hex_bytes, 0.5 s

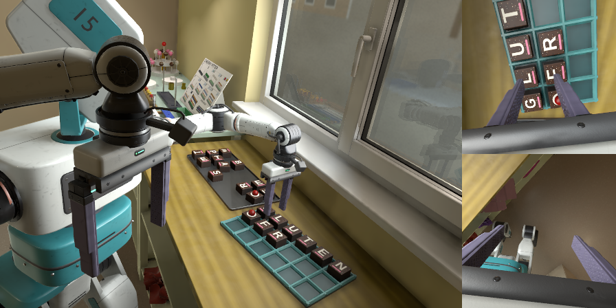R -118 356 435, 0 100 0, -49 0 -87, 128. L 211 639 993, 0 100 -1, -83 0 -56, 55. Base. Camera 726, 4 42 91, 99 -10 0

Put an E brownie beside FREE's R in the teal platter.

8008008008008008000002E35427F580C7E987C910800800800
